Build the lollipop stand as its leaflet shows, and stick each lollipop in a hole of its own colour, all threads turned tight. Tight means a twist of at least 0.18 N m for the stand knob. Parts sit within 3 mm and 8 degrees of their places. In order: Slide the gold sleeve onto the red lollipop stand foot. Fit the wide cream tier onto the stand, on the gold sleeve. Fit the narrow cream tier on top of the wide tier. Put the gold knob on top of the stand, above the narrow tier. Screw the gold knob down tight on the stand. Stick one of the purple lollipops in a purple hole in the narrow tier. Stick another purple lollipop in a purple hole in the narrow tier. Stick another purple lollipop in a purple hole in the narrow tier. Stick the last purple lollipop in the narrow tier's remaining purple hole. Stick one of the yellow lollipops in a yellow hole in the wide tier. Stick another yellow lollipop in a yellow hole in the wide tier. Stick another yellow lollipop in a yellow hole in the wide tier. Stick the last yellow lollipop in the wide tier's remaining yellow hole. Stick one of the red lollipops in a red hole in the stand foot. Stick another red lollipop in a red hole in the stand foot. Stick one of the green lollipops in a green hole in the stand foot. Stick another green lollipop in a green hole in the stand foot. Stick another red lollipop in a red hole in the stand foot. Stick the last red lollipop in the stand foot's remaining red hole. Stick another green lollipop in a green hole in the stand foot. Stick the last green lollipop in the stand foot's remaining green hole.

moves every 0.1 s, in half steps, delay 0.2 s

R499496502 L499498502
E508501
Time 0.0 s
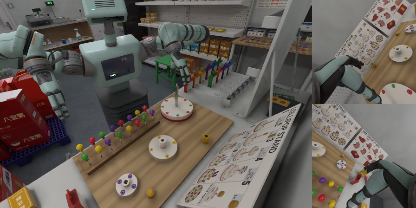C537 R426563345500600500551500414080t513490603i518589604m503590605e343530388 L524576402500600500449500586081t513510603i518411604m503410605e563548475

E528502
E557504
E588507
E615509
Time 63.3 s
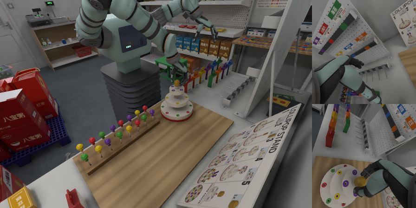C537 R524589420475597493594526520033t513516605i517562605m504562605e459500388 L563551454500600500404500528081t513510603i518411604m503410605e574500528

R494498503502388501500
R493498505502388501500e516564493
R494498503500386500500e528548507
R494498503500386500500
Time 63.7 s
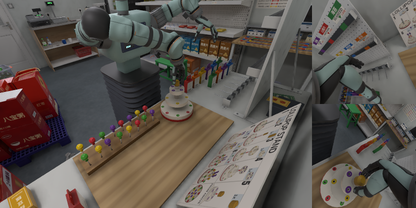C537 R524589419488596477545526585033t513516605i517562605m504562605e458518382 L563551454500600500404500528081t513510603i518411604m503410605e574500528

R494500503499388502500
R493498501497388501500
R494498499498388499500e537514525
R494498499497388501500
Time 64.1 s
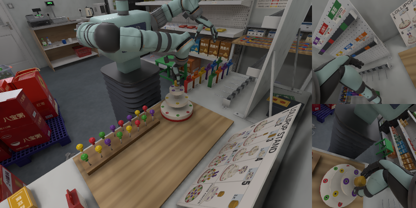C537 R524589420510597476464526589033t513516605i517562605m504562605e466526385 L563551454500600500404500528081t513510603i518411604m503410605e574500528

R495496497497386501500
R496496495497386501500
R496498495497388501500
R497498496498388499500
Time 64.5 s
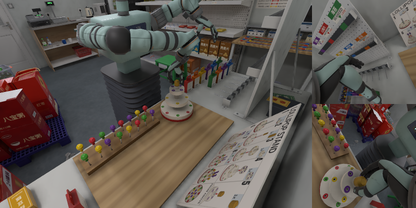C537 R524589419525597493408526529033t513516605i517562605m504562605e471528389 L563551455500600500404500528081t513510603i518411604m503410605e574500528

R497498496496388498500
R497498496496390498500
R499498497498406499500
R501496498498430499500
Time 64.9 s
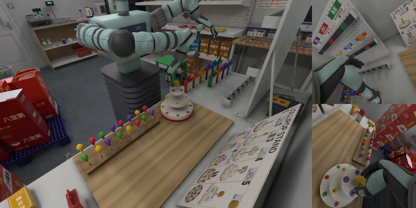C537 R524589419521596517424527440033t513516605i517562605m504562605e471533389 L563551455500600500404500528081t513510603i518411604m503410605e574500528

R498496499498462499500
hold
hold
R497498501500500500500
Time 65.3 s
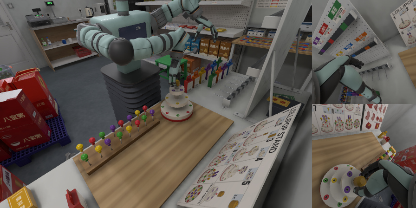C537 R524589419514597522448526418033t513516605i517562605m504562605e469537388 L563551454500600500404500528081t513510603i518411604m503410605e574500528

hold
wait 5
R496498500
hold
hold
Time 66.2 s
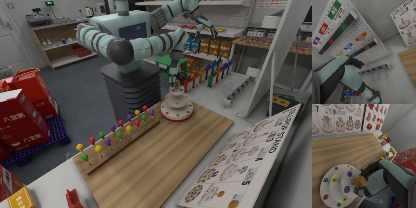C537 R524589419514597522448526418033t513516605i517562605m504562605e469537388 L563551455500600500404500528081t513510603i518411604m503410605e574500528

hold
R500498500t500506500i500494500m500495500
hold
R499498502502502501500i500494500m500495500
Rt500499500i500494500m500494500
R496496500500502500500t500499500i500499500m500494500
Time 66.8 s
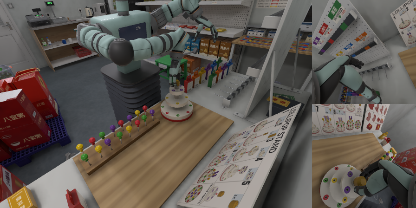C537 R524590419514597522448526419026t512519605i517557606m504558606e470537388 L563551455500600500404500528081t513510603i518411604m503410605e574500528

Rm500494500
R497498501500506500500m500494499
R499498502500510500500t501507499i500494499m500499499
R499498502498516499500t501515497i500489497m500497498
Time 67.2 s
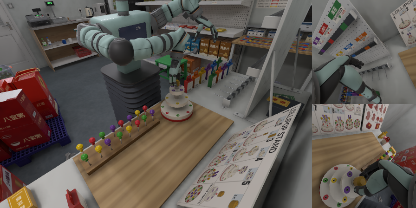C537 R524590419514597522446526420024t512518605i517556606m504553606e470537388 L563551454500600500404500528081t513510603i518411604m503410605e574500528

R496498503498526499500t502521494i500486496m500494497
R496498503500546500500t502517495i500489496
R496498503502566501500m500495498
R495498504500588500500t503517495i499489496
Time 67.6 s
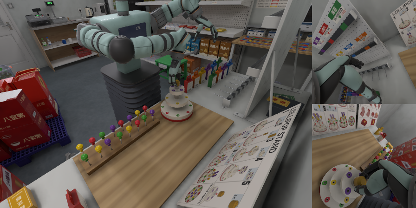C537 R524590419518597518433526430020t512520605i518554606m503553605e471533389 L563551455500600500404500528081t513510603i518411604m503410605e574500528

R497498505500604500500t503516496i499490497
R498498504501610498500t504518495i498488497m501494498
R500498504501610498500t504520494i498487495m501493497
R501498503500612500500t505522493i498485495m501492497
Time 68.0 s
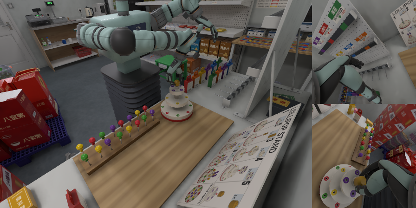C537 R523590419525597502404525491020t511521604i519554605m503553605e472528390 L563551455500600500404500528081t513510603i518411604m503410605e574500528

R501498503500612500500t504522493
R502498501501612498500
R503498499501612498500
R503498499500612500500
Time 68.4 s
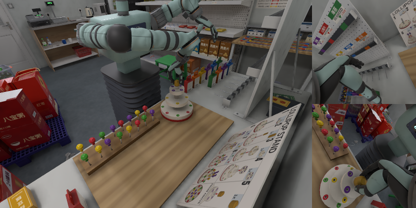C537 R524590420518597482430526567020t512521604i517554605m504553605e468526387 L563551455500600500404500528081t513510603i518411604m503410605e574500528

R501498498500612500500e466478479
R502498496499612497500
R502498496499610497500
R500498496498610499500e476444498
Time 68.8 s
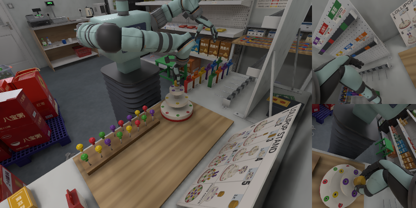C537 R524590420497597474506526596020t513521604i517555606m504553605e461521382 L563551455500600500404500528081t513510603i518411604m503410605e574500528

R500498496500612500500
R498498495500612500500
R498498495498610499500e518408551
R497498496498610499500
